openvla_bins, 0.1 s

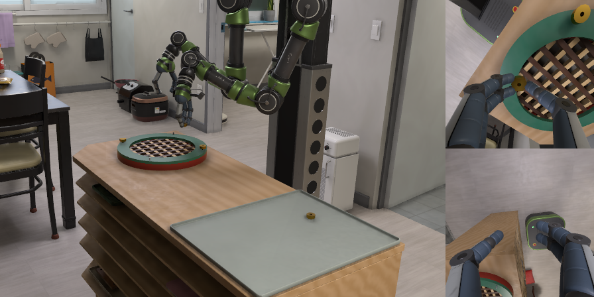R -265 -270 2484, -3 95 32, 83 -15 54, 54, tips 0 -36 146, 12 35 146, -12 35 147. L -155 -103 2114, -1 94 35, -33 32 -89, 15, tips 0 17 145, 12 -17 146, -12 -14 145. Base. Camera 1527, 3 -95 -32

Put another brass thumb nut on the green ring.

128 128 128 128 128 128 109 128 128 128 128 128 128 128 128 128 122 124 135 128 130 128 0 128 128 128 128 128 128 128 128 128 128 128 128
